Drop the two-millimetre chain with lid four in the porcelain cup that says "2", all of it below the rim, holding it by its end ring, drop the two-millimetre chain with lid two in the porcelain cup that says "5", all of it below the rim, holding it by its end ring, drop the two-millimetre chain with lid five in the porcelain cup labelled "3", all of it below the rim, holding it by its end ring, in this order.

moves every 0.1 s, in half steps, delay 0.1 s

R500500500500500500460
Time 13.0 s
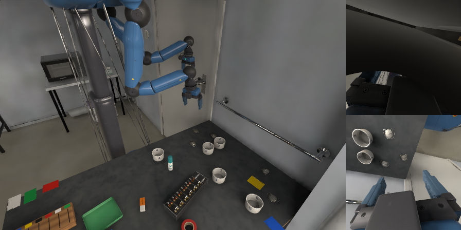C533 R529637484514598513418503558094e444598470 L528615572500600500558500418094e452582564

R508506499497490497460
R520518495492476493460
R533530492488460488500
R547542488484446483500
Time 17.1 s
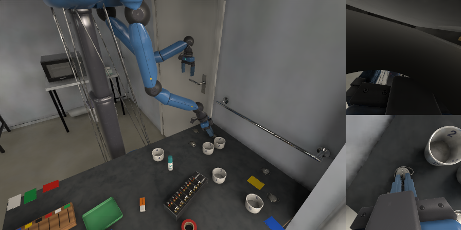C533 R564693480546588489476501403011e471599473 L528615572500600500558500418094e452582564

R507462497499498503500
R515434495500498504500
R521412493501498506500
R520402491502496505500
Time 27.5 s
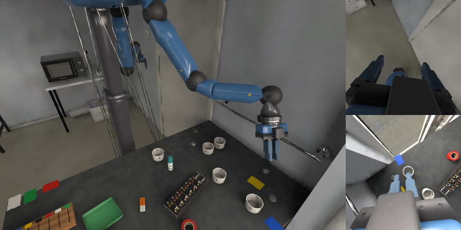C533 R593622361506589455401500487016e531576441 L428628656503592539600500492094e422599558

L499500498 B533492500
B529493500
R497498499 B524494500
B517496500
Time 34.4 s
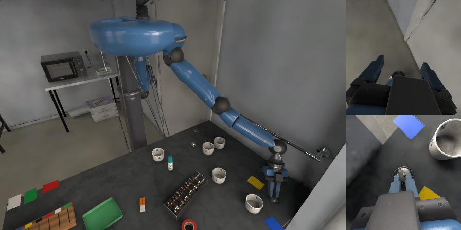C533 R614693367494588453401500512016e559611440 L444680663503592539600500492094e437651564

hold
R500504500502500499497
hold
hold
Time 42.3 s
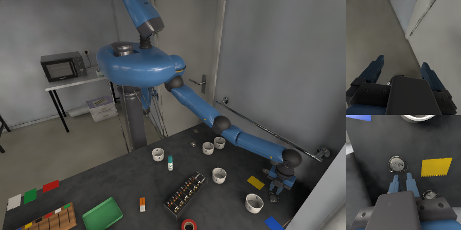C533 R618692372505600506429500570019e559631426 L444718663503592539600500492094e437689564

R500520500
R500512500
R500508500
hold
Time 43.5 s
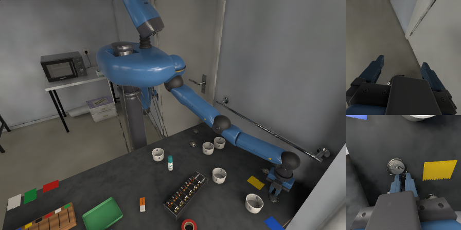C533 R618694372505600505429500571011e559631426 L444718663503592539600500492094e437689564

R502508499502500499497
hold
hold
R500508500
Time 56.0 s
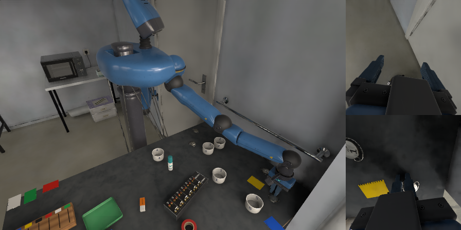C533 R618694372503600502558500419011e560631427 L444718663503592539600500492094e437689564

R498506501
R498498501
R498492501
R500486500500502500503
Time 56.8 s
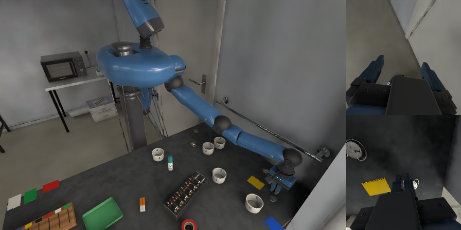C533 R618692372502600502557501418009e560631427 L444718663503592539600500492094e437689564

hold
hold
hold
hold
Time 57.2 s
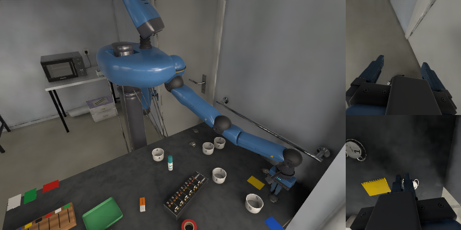C533 R618692372502600502557501418009e560631427 L444718663503592539600500492094e437689564

hold
hold
R500500500500500500508
hold
hold
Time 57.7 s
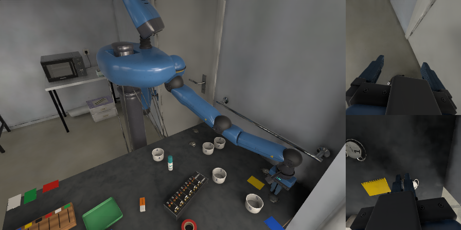C533 R618692372502600502557501418009e560631427 L444718663503592539600500492094e437689564

hold
R500502500
R500510500498498501500
R500516500
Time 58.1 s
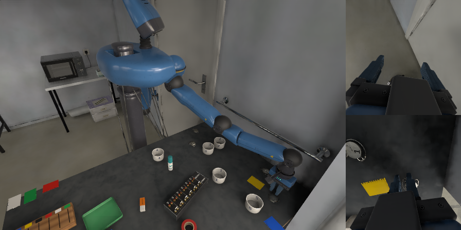C533 R618692372502600502557500418017e560631427 L444718663503592539600500492094e437689564

R499514503501498502500
R500506500
hold
hold
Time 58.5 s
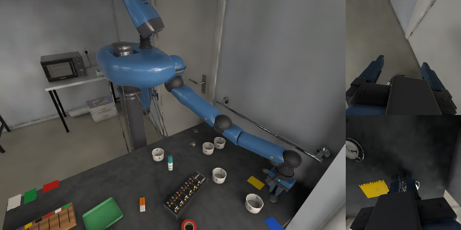C533 R618694372501600502558501418017e561630427 L444718663503592539600500492094e437689564

R500504500500500500497
hold
hold
R500504500500500500496
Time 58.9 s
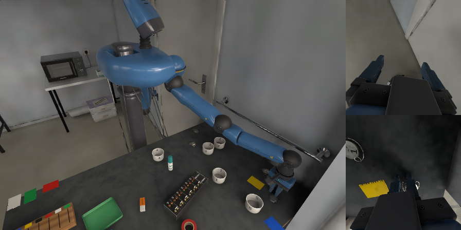C533 R618694372502600502558500418016e561630427 L444718663503592539600500492094e437689564

hold
R500504500500500500497
hold
hold
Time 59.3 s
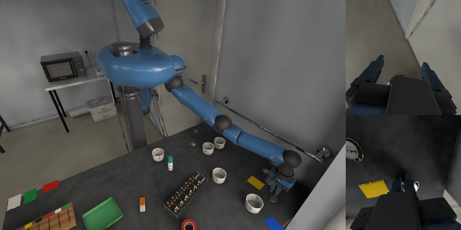C533 R618694372502600501558500418011e561631427 L444718663503592539600500492094e437689564

R498500501
R498498501
R500494500
R500492500
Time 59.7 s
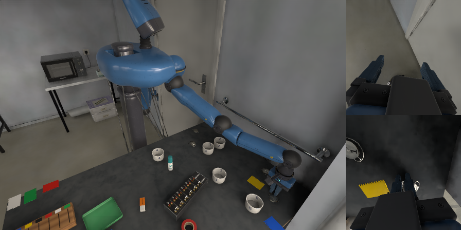C533 R618694372501600502558500418011e560631427 L444718663503592539600500492094e437689564

R500492500
R500494500
R500496500
hold
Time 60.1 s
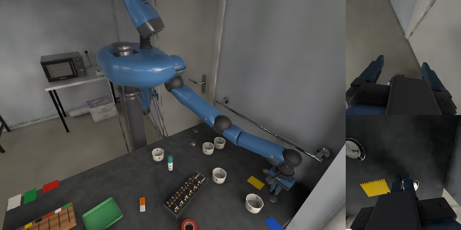C533 R618693372502600501558500418010e560631427 L444718663503592539600500492094e437689564

hold
R500498500500500500507
hold
R500500500
hold
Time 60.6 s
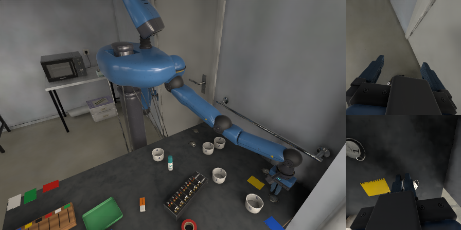C533 R618692372502600501558500418014e560631427 L444718663503592539600500492094e437689564

hold
hold
R500500500502500499500
R501500502508500490500
R502502504513500481500
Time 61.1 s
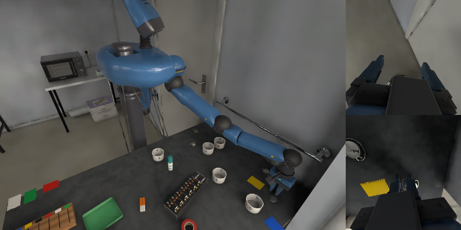C533 R618693372502600502558501418017e561631427 L444718663503592539600500492094e437689564

R499506503509500485500
R500508500
R500508500
R500506500
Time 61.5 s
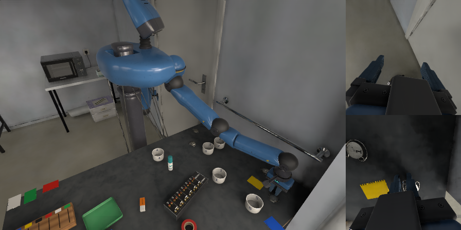C533 R619694372511599508558500418017e557634426 L444718663503592539600500492094e437689564

hold
hold
R500506500503500501496
hold
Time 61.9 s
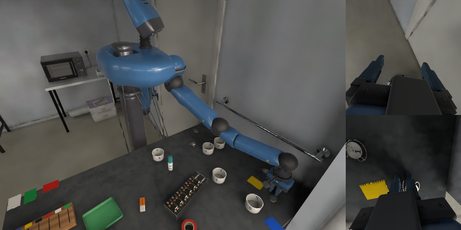C533 R619694372511599508558500418017e558633425 L444718663503592539600500492094e437689564

R500506500500500500500
hold
hold
R499506503501500502496
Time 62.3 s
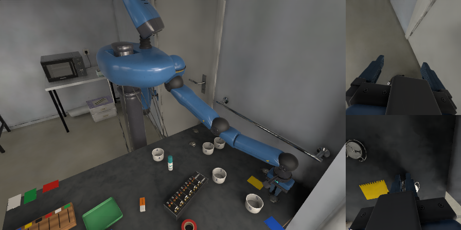C533 R619694372511599508558500418013e557634426 L444718663503592539600500492094e437689564

hold
hold
hold
hold
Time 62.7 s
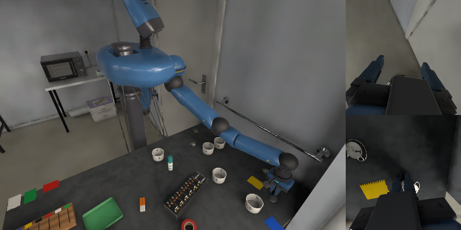C533 R619694372511599508558501418011e558633426 L444718663503592539600500492094e437689564

hold
R500502500
R500496500
R500490500
R500482500499504498500
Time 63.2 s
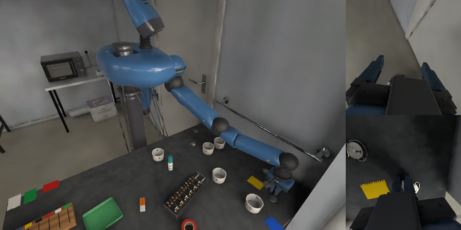C533 R619693372510599509558501418009e558634426 L444718663503592539600500492094e437689564

R499470498501520497500
R499476498501520497500
hold
hold
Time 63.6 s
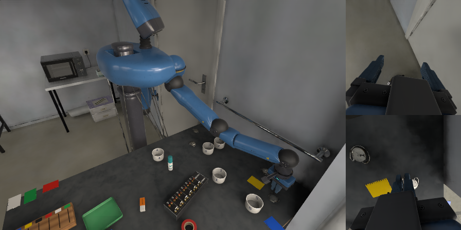C533 R618689372513599507549500413009e556636426 L444718663503592539600500492094e437689564

R500506504507502486503
R497512508516504471503
R494514505517504468503
R496512500514502472497
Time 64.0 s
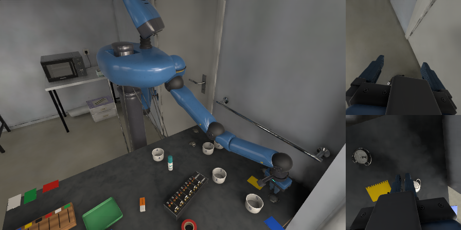C533 R618691373529595515547500412012e550643426 L444718663503592539600500492094e437689564

R497510497510500483500
R495506498
R495502498
R495500498
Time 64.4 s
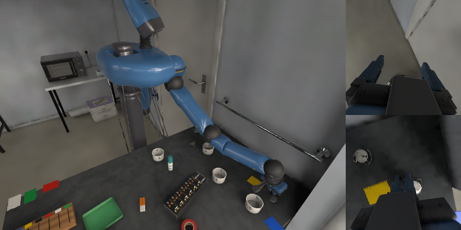C533 R617692373536591519547500412012e548645425 L444718663503592539600500492094e437689564

R494500496
R495502498
hold
R500504500
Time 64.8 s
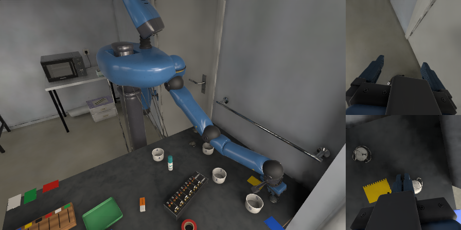C533 R616693372536591519547500412007e547645425 L444718663503592539600500492094e437689564

hold
R500504500
hold
hold
R500502500500500500497
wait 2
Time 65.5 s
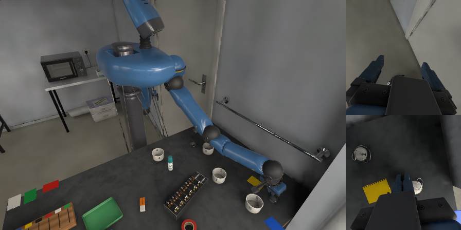C533 R616693372536591519547500412007e547645424 L444718663503592539600500492094e437689564

hold
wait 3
R500500500
R500496500
R500492500
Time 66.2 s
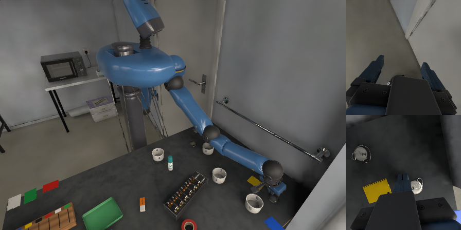C533 R616693372536591519547500412001e547645425 L444718663503592539600500492094e437689564

R500490500
R500490500
R502492499
hold
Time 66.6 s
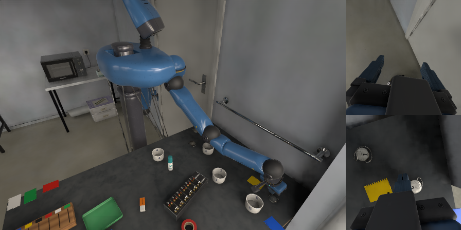C533 R616691372536591519547500412001e547645424 L444718663503592539600500492094e437689564

R500498500
hold
hold
hold
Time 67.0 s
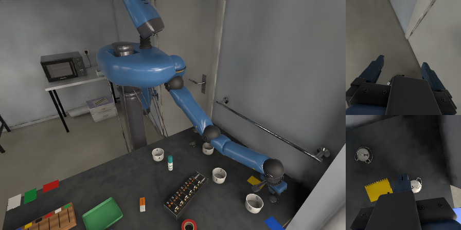C533 R616691372536591519547500412001e547645424 L444718663503592539600500492094e437689564

R500496500
R500492500
R502486499
R503484497
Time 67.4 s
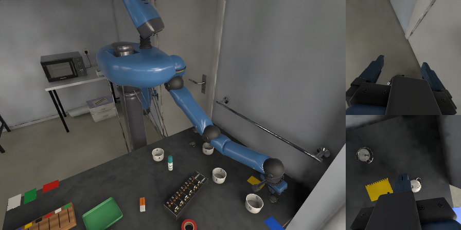C533 R616689372536591519547500412001e547645424 L444718663503592539600500492094e437689564

R504484494
R506486493
R508488490
R508494490
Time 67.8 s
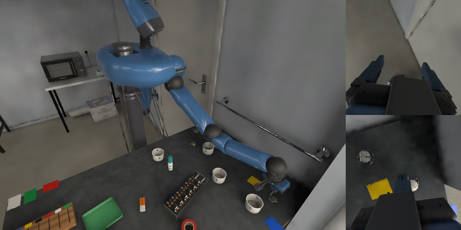C533 R618686370536591519547500412001e549641423 L444718663503592539600500492094e437689564

R506496493
R504498494
hold
hold
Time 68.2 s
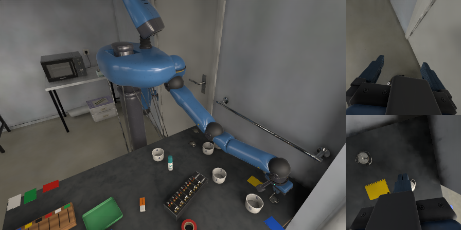C533 R619686369536591519547500412001e550638421 L444718663503592539600500492094e437689564

hold
hold
hold
hold
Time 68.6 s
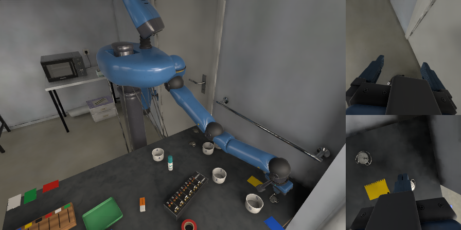C533 R619686369536591519547500412001e550638421 L444718663503592539600500492094e437689564

hold
hold
hold
hold
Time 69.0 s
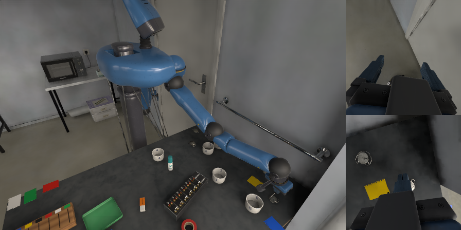C533 R619686369536591519547500412001e550638421 L444718663503592539600500492094e437689564

hold
hold
hold
hold
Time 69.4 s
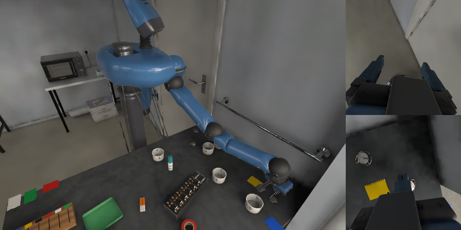C533 R619686369536591519547500412001e550638421 L444718663503592539600500492094e437689564

hold
hold
hold
hold
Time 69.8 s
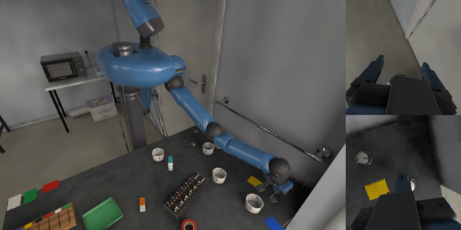C533 R619686369536591519547500412001e550638421 L444718663503592539600500492094e437689564

R498502505
R494504511
R492506510
R491506509
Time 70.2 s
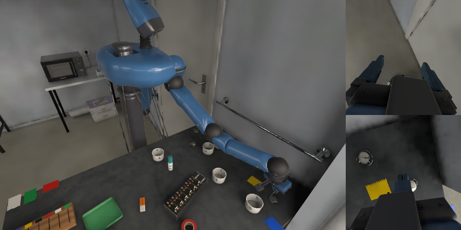C533 R618687371536591519547500412001e549641423 L444718663503592539600500492094e437689564

R493506503
R496506500
R498502495
R496500491
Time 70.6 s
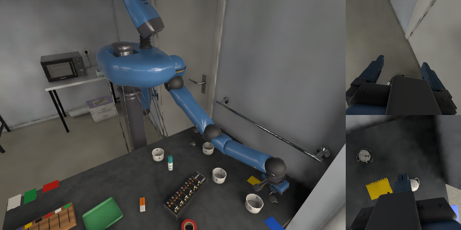C533 R617688371536591519547500412001e548642423 L444718663503592539600500492094e437689564

R495500489
R495502489
R496502491
R497504493
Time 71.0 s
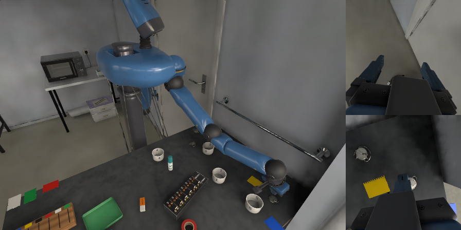C533 R616688368536591519547500412001e548640422 L444718663503592539600500492094e437689564

R498506495
R498504496
hold
hold
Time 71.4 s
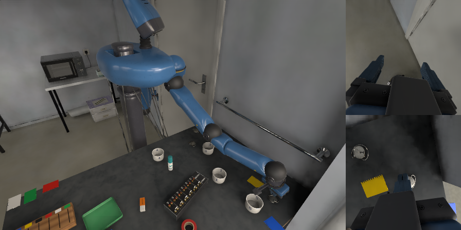C533 R615689368536591519547500412001e548640421 L444718663503592539600500492094e437689564

hold
hold
R498502496
R497502493
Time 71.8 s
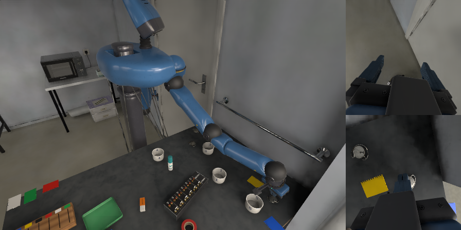C533 R615689367536591519547500412001e548639421 L444718663503592539600500492094e437689564

R496502491
R496502491
R498502495
R499502498
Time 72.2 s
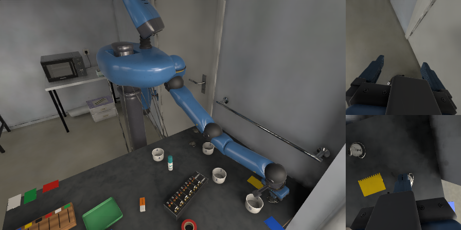C533 R615690366536591519547500412001e547637420 L444718663503592539600500492094e437689564

R501502502
R502502504
R502500504
R502500504500500500509
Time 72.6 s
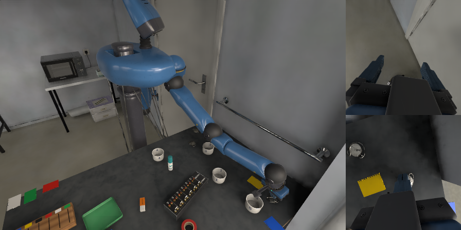C533 R615691366536591519547500412001e547638420 L444718663503592539600500492094e437689564

hold
hold
hold
hold
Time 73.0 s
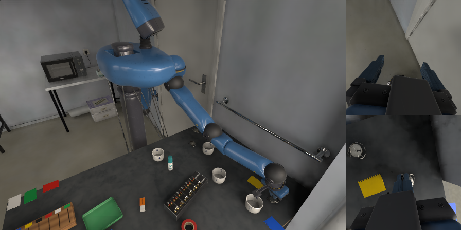C533 R615691366536591519547500412010e547638420 L444718663503592539600500492094e437689564

hold
R500498500498498501507
R500496500495492504500
R501494502491484509500
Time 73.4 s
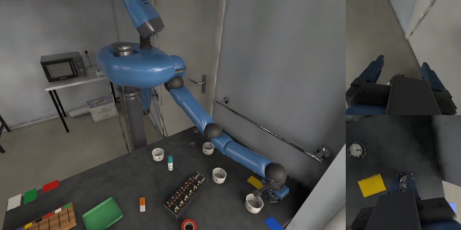C533 R615690366534592519550499413017e548638420 L444718663503592539600500492094e437689564

R501494506485474511500
R502494510481466515500
R503494512480462520500
R504494514481460522500
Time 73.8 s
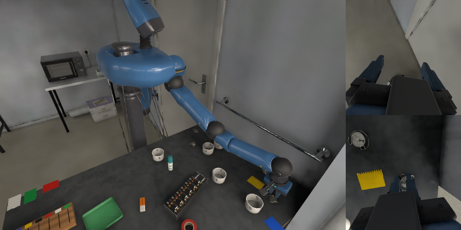C533 R615689368520597513569495428017e553635422 L444718663503592539600500492094e437689564

R506498513483462521500
R505500511486468517500
R503500507492476512500
R501500506495484509500
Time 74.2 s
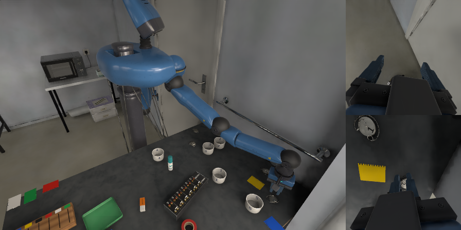C533 R616689370506600506584498446017e558632425 L444718663503592539600500492094e437689564

hold
R500500500499498503500
hold
hold
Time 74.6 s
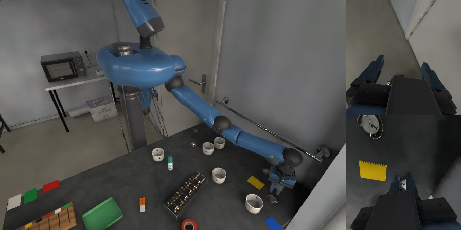C533 R616689371502600505587500451017e559631426 L444718663503592539600500492094e437689564

R502510499
R502518499498498501500
R502520499498496501500
R502518499
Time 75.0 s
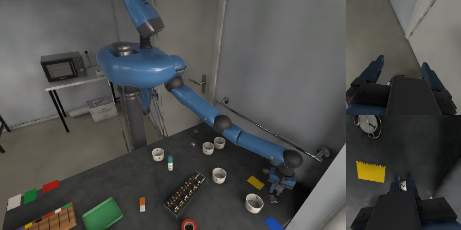C533 R617692371502600504588500452017e560629426 L444718663503592539600500492094e437689564

R500512500500498500500
R500508500
hold
hold
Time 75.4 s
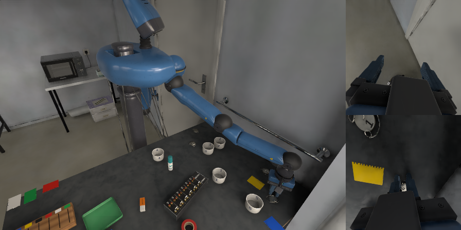C533 R617694371502600504588500453017e560628425 L444718663503592539600500492094e437689564

R500500500
R500500500498500501496
hold
R500500500
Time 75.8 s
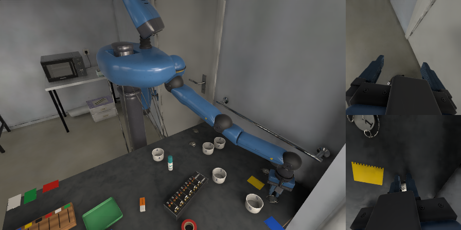C533 R617694371501600503588500453017e560629426 L444718663503592539600500492094e437689564

hold
R500500500500500500497
hold
R500500500500500500497
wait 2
